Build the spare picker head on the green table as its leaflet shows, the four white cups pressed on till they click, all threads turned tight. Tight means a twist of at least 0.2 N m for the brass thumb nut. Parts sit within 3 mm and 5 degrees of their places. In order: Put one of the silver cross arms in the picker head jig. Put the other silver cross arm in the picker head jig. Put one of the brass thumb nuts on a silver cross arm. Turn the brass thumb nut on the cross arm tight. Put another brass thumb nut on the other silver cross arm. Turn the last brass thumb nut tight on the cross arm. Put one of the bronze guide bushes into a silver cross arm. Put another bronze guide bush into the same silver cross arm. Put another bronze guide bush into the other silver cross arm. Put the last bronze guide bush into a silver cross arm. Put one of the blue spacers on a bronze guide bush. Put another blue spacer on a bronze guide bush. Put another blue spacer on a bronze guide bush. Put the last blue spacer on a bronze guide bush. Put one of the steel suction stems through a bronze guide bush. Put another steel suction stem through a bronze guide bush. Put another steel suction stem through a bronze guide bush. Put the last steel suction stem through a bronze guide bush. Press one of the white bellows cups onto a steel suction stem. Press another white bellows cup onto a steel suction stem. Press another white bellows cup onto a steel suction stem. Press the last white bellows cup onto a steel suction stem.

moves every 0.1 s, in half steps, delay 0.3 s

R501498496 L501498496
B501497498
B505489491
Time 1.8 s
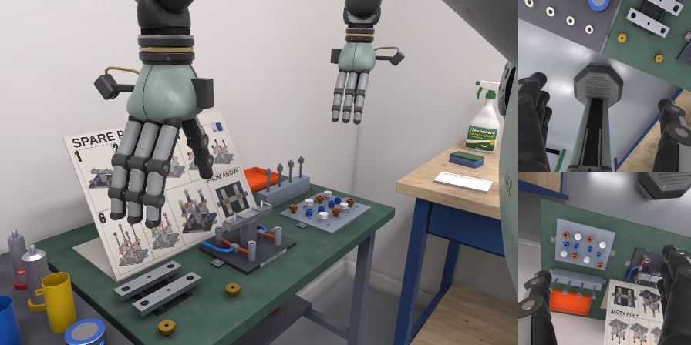C519 R557543472501600500461500408126t500425645i523574647m500574647r477574647e617456427 L478548361500600500537500593126t500576645i523426647m500426647r477426647e484462287

B510478483
B514467475
R504506511 L504502511 B517457468
B520451463
B522446460
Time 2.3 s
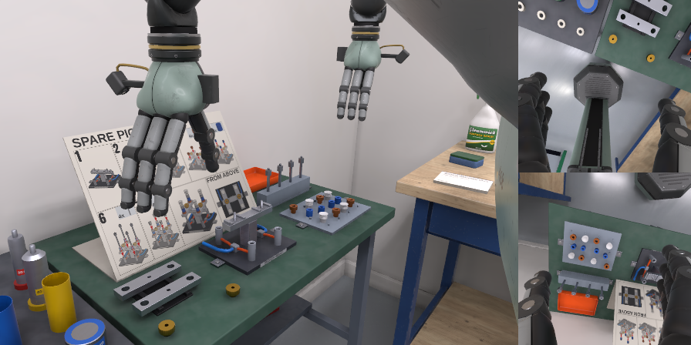C519 R561542476501600500459501409126t500425645i523574647m500574647r477574647e620456432 L479548367501600500540499592126t500576645i523426647m500426647r477426647e484462295

B522444458
B522443457
B521446458
B519450462
B518456467
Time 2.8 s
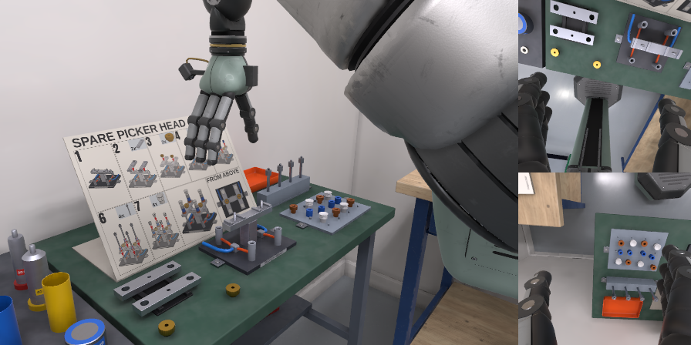C519 R587544510501600499446500416126t500425645i523574647m500574647r477574647e639456455 L490548413501600499552500585126t500576645i523426647m500426647r477426647e485463339

B515465473
B511474480
B506486489
hold
hold
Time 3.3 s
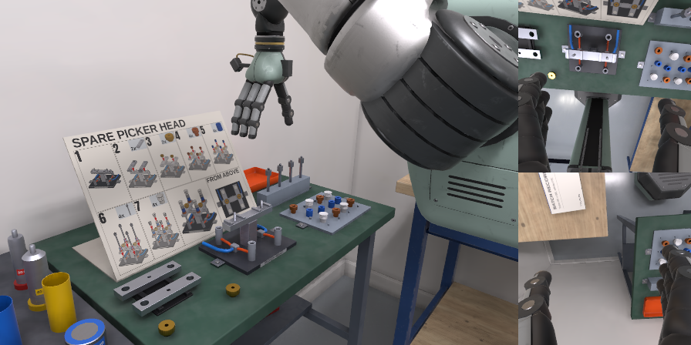C519 R618544537500600499435499424126t500425645i523574647m500574647r477574647e660456474 L508548455500600499564501577126t500576645i523426647m500426647r477426647e491462380

hold
hold
hold
hold
hold
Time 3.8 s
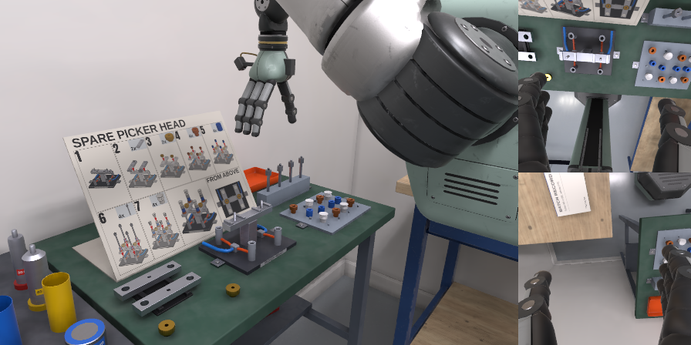C519 R620543537501600500434500425126t500425645i523574647m500574647r477574647e663455476 L509548457501600500565500576126t500576645i523426647m500426647r477426647e492462385

hold
hold
hold
Ri500501500r500501500
Ri500508497r500508497
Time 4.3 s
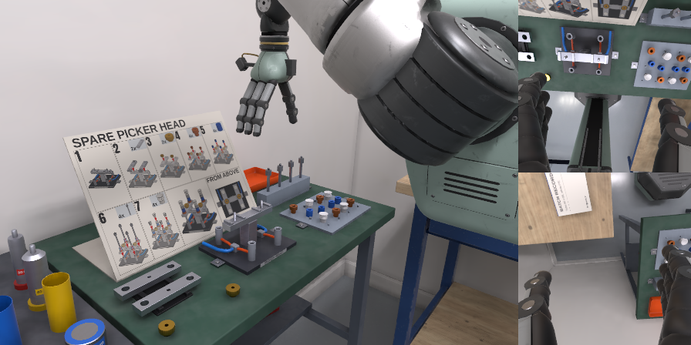C519 R621544538500600499434500425126t500425645i523574647m500574647r477574647e663456476 L510548458500600499565500576126t500576645i523426647m500426647r477426647e492462386

Ri500514493r500514493
Ri500519489r500519489
Ri500515491r500515491
Ri500513491r500513491
Ri500510492r500510492
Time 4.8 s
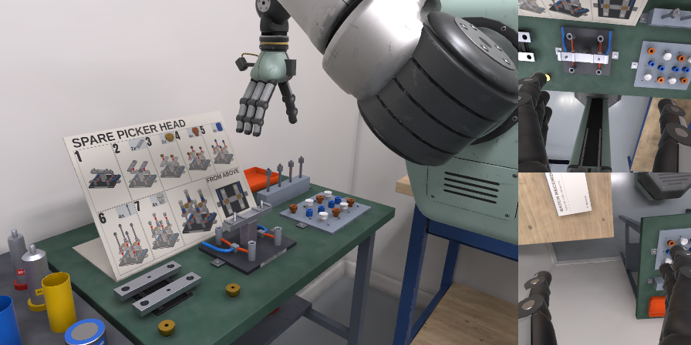C519 R620544538500600499434500425126t500425645i523583643m500574647r477583643e663456477 L510548458500600499565500576126t500576645i523426647m500426647r477426647e492462386

hold
hold
hold
R501498496
R501500494500502502500
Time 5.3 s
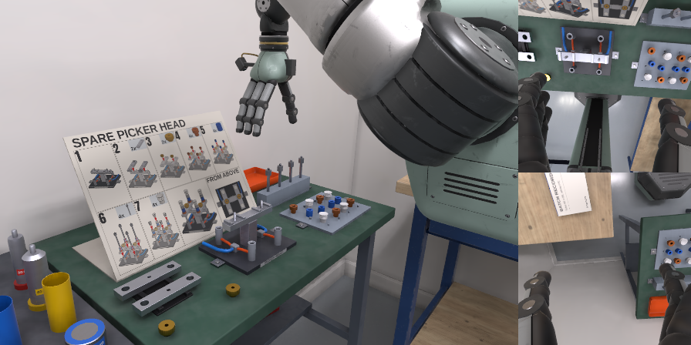C519 R620543538500600499434500425126t500424645i523602630m500574647r477602630e663456476 L510548458500600499565500576126t500576645i523426647m500426647r477426647e492462386

R502502490497506505500
R504504489494508507500
R504506489494508509500
R503508486492510511500
R502510482489512512500
R500512482489514514500
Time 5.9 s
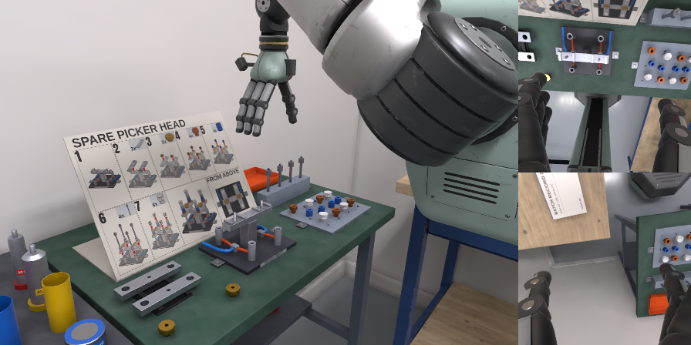C519 R621544537497600497431496428126t500424645i523602629m500574647r477602629e665457476 L510548458500600499565500576126t500576645i523426647m500426647r477426647e492462386

R498514479489514516500
R495516474484516517500
R491516474482516519500
R487518473479516520500
R480518469479516520500
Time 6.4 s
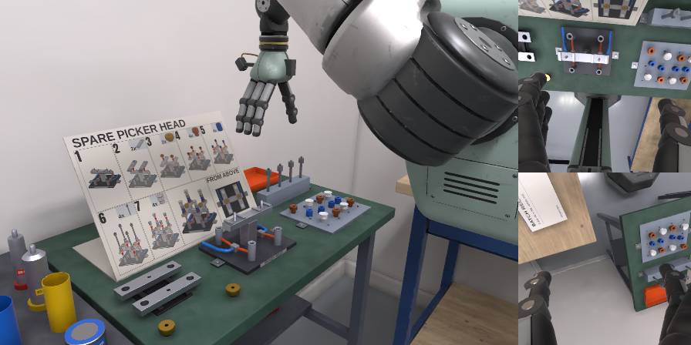C519 R621548533484598489425481437126t500424645i523602629m500574647r477602629e673464477 L510548458500600499565500576126t500576645i523426647m500426647r477426647e492463386

R474516468478514520500
R468516467473512523500e523560519
R460514465471512523500e520568522
R453510462469510522500e514568523
R449506459467508522500e507568524
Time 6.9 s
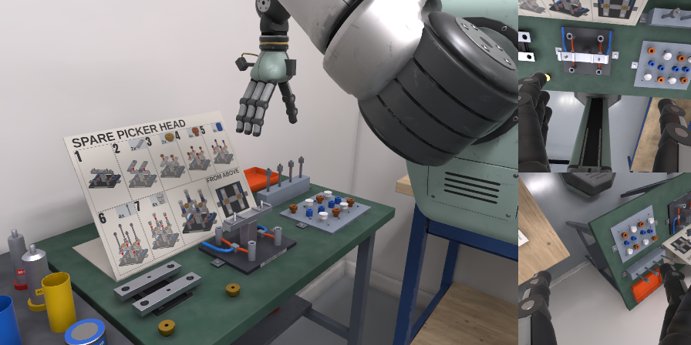C519 R615553525461588472423453457126t500424645i523602629m500574647r477602629e681476478 L510548458500600499565500576126t500576645i523426647m500426647r477426647e492463386

R443500458467504520500e500568529
R437496457467500520500e494566531
R436492456468496518500e485564536
R434488456471492514500e475562540
R434484456473490513500e470556539
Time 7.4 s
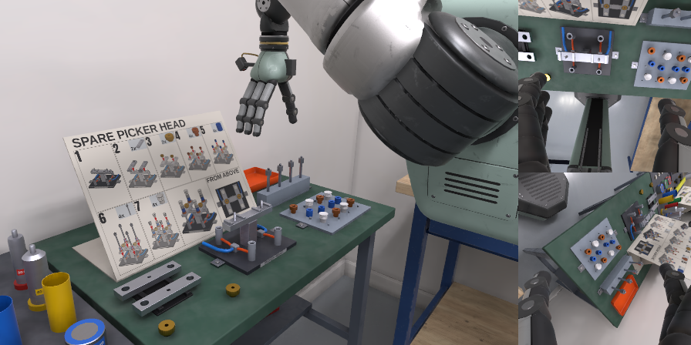C519 R600555514443567452433429481126t500424645i523602629m500574647r477602629e685495484 L510548458500600499565500576126t500576645i523426647m500426647r477426647e492463386

R436482456479486512500e464546537
R436480454486482509500e457538540
R438480453493482507500
R440480453499480506500e454528537
R442478455503478505500e443516537
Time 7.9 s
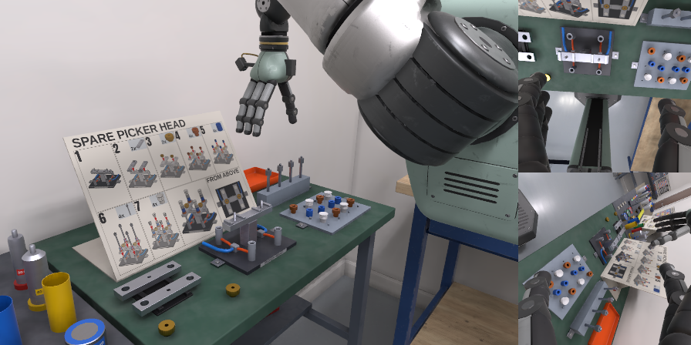C519 R582551503442545432443418494126t500424645i523602629m500574647r477602629e679510493 L510548458500600499565500576126t500576645i523426647m500426647r477426647e492463386

R446478456507478504500e443504537
R447476452510476502500e437494536
R451474451513478499500e440486535
R458474455516480499500e446476526
R464476456519480498500e444470523
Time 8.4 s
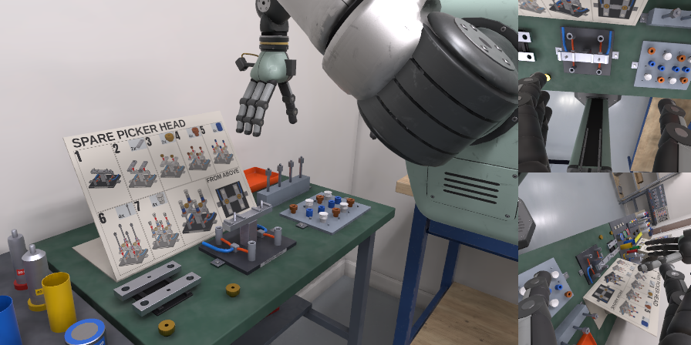C519 R568547492453543423448416485126t500424645i523602629m500574647r477602629e666515503 L510548458500600499565500576126t500576645i523426647m500426647r477426647e492463386

R468476459519480496500e441460520
R473476464521482496500e448456516
R476476467524482495500e449448512
R484478470524484493500e454440505
R487478475526488493500e458436497
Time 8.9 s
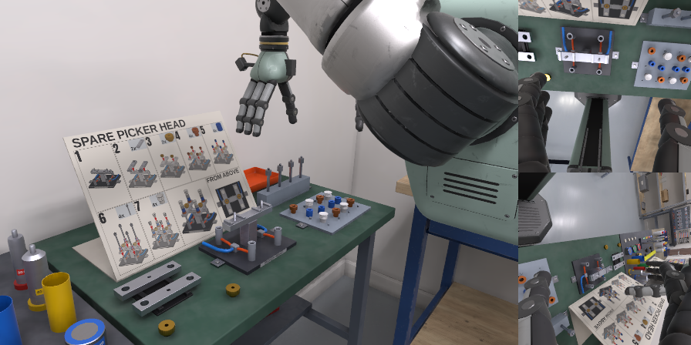C519 R556540480471557423452422460126t500424645i523602629m500574647r477602629e651508510 L510548458500600499565500576126t500576645i523426647m500426647r477426647e492462386

R490478480528490493500e460438494
R495480485528490492500e464432488
R498480489528492492500e469432483
R500478492530494494500e474432478
R503480496528496493500e479436475
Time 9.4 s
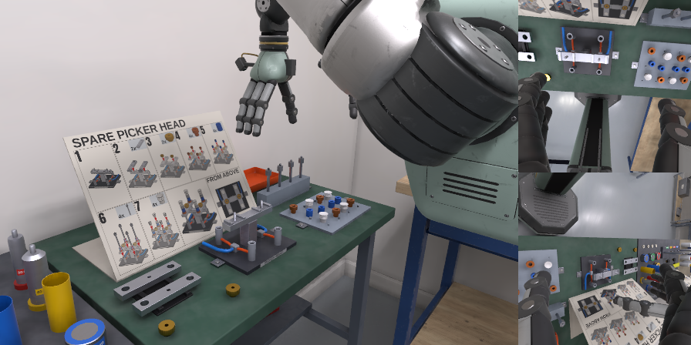C519 R552535475483574435454436439126t500424645i523602629m500574647r477602629e639492510 L510548458500600499565500576126t500576645i523426647m500426647r477426647e492462386

R506480501528498492500e481436472
R507480504528500492500e484436468
R507478506528500493500e490442467
R509478508526502495500e493446466
R513478509524502495500e497452467
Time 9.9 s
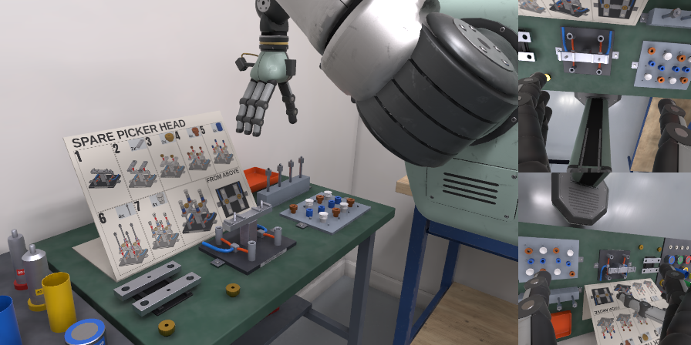C519 R553530475493591458453460421126t500424645i523602629m500574647r477602629e634474504 L510548458500600499565500576126t500576645i523426647m500426647r477426647e492463386

R512478511524504495500e497454465
R512480511521504496500e499460467
R513478509519504496500e498464469
R513480509517504495500e500466469
R511482508515504497500e500472471
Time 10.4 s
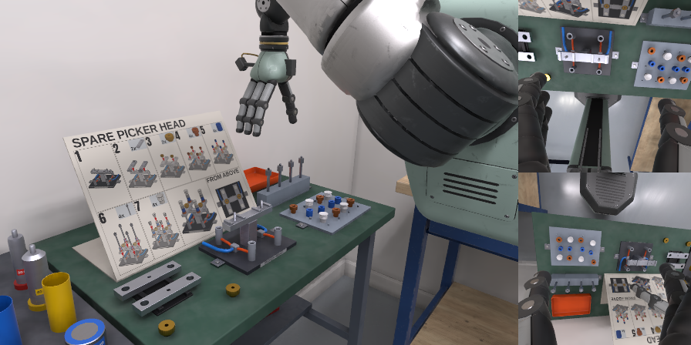C519 R556525479497598478450479416126t500424645i523602629m500574647r477602629e633460495 L510548458500600499565500576126t500576645i523426647m500426647r477426647e493463386

R509482508515504499500e501476476
R509484506513504499500e501480478
R509488504509504498500e500482482
R508490502507502497500
R504492501506502499500
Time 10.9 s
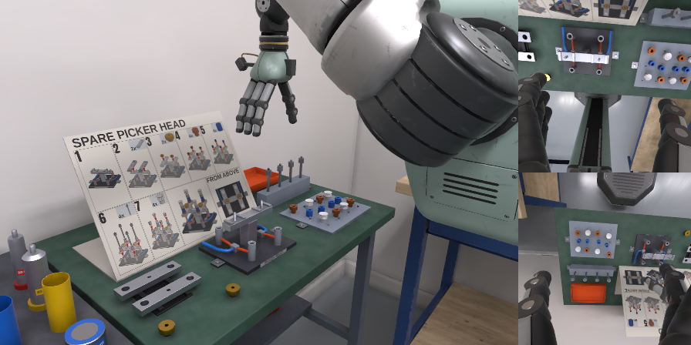C519 R559521482499600494447494416126t500424645i523602629m500574647r477602629e635452487 L510548458500600499565500576126t500576645i523426647m500426647r477426647e493463386

R502496498
hold
hold
R501498496
hold
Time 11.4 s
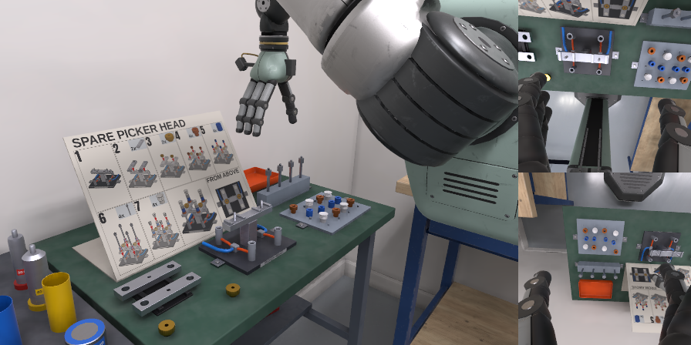C519 R560519484500600500445500417126t500424645i523602629m500574647r477602629e635449483 L510548458500600499565500576126t500576645i523426647m500426647r477426647e492462386

R501496494
R502496492
hold
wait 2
R498510508t500502500m500498500 L491494486500492500500t500497500i500503500m500503500r500503500e500492490
R496526520t500506500m500494500 L480492469500480502500t500494500i500506500m500506500r500506500e497480473
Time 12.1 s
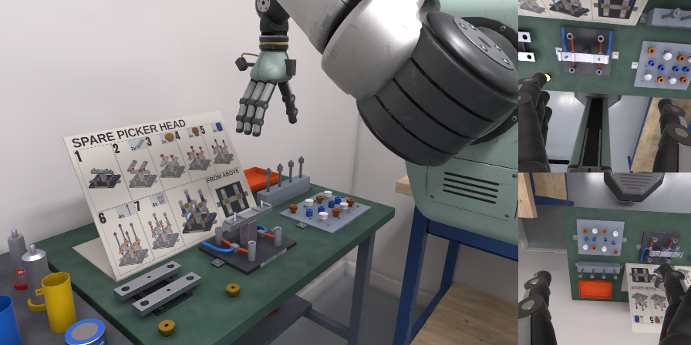C519 R561518484500600500445500417126t500424645i523602629m500574647r477602629e636449483 L510548458500600499565500576126t500576645i523426647m500426647r477426647e492462386

R494548529t500509500m500491500 L463502450500468502500t500491500i500509500m500509500r500509500e485478454
R493566535t500510500m500490500 L450518435500458502500t500490500i500510500m500510500r500510500e465492444
R492582539t500510500m500490500 L442532425500450502500t500490500i500510500m500510500r500510500e447512440
R492590539502500500500t500508500m500490500 L439540420500446502500t500492500i500510500m500510500r500510500e443526439
R492596537t500507499m500490499 L440548422500444502500t500494500i500510500m500510500r500510500e445532442
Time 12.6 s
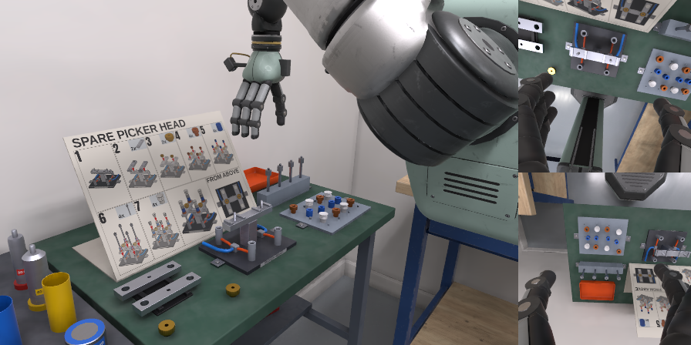C519 R560526489500600499445499417116t500432645i523602629m500566647r477602629e635452486 L504548450499600499550501586116t500568645i523434647m500434647r477434647e491459380

R495598534t500506499m500489499 L442552423500444502500t500494500i500511500m500511500r500511500
R497596526t500506500m500489500e481538531 L447554428500446502500t500493500i500511500m500511500r500511500
R500598520t500507500m500489500 L447560428499444504500t500492500i500511500m500511500r500511500
R499592514t500508500m500489500e480554537 L449566430499444504500t500492499i500511500m500511500r500511500
R498580508t500509500m500489500e482556537 L452570437500446502500t500491499i500512500m500512500r500512500
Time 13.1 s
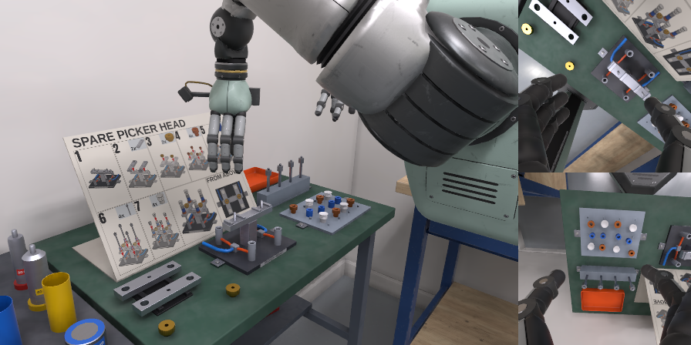C519 R558552500501600500445500417089t500443645i523602629m500550646r477602629e631463497 L488561430498600498501502600090t500557646i523450647m500450647r477450647e476465363

R499562504t500509499m500488500e486548528 L456578444500446502500t500491500i500512500m500512500r500512500
R500540500t500509499m500495500e492538519 L461584449499446504500t500490500i500510500m500510500r500510500
R502518498t500509500m500495500e496524511 L472584459497448504500t500490500i500505500m500505500r500505500
Rt500509500m500496500 L481578472500454502500t500490500i500503500m500503500r500503500e478560498
Rt500510500 L491560486502468502500t500489500
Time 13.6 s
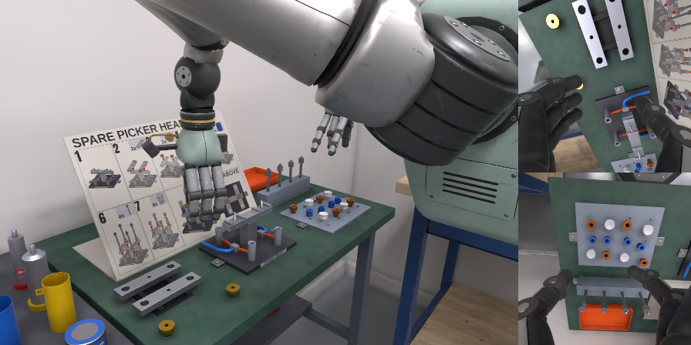C519 R557573503501600500445500417065t500452645i523602629m500535646r477602629e627475505 L476579414498600496455502589064t500547645i523465647m500465647r477465647e466478350

Rt500501500m500498500 L496540491500478502500t500497499i500503499m500503499r500503499
Rt500508499i500498502m500487497r500498502 L501518496t500488497i500508498m500508498r500508498
Rt500501500i500501500m500499500r500501500 L502504500500498500500t500498500i500501500m500501500r500501500
Rt500504500m500502500 Lt500499500i500499500m500499500r500499500
R500498498t500503500m500506501 Lt500500501i500497501m500497501r500497501
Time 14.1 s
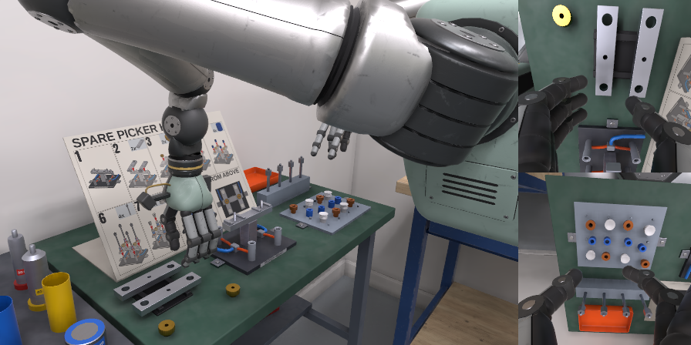C519 R557576503500600500445500417048t500463645i523602629m500529646r477602629e627479507 L471598408497600494425502566044t500534645i523472646m500472646r477472646e461491348

hold
hold
L501498496t500499500i500499500m500499500r500499500
R502498500
hold
L502498498
